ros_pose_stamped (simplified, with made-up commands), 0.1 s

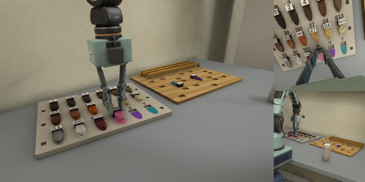R 530 195 51, 0 0 -100, -20 -98 0, 23. Base. Camera 156 405 275, 73 -56 -40, -62 -78 -4
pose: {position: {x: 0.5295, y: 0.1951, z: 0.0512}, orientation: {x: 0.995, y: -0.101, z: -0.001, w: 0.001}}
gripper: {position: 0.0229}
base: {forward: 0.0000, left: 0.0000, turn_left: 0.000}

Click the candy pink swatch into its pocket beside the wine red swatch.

pose: {position: {x: 0.5296, y: 0.1952, z: 0.0474}, orientation: {x: 0.995, y: -0.101, z: 0.000, w: 0.002}}
gripper: {position: 0.0000}
